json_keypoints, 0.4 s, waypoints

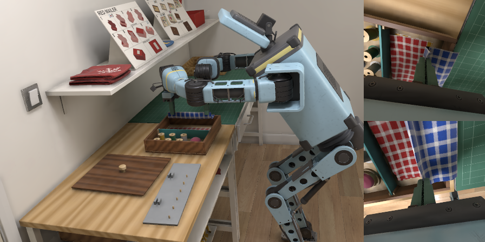R 440 60 105, 0 1 -100, 0 -100 -1, 2. L 620 61 106, 1 -1 -100, -1 -100 1, 2. Base. Camera -18 1695 749, 32 -87 -37, -95 -30 -11
{"right": {"points": [439.5, 59.1, 225.5, 440.1, 71.2, 105.6, 440.0, 49.4, 105.4]}, "left": {"points": [619.6, 61.5, 225.7, 620.2, 49.9, 105.7, 620.4, 71.6, 105.6]}, "base": [0.0, 0.0, 0.000]}

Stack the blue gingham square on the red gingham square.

{"right": {"points": [440.3, 95.7, 194.7, 441.0, 106.9, 74.8, 440.9, 86.9, 74.6]}, "left": {"points": [621.2, 95.5, 194.5, 621.8, 84.8, 74.5, 622.0, 104.8, 74.4]}, "base": [0.0, 0.2, 0.000]}
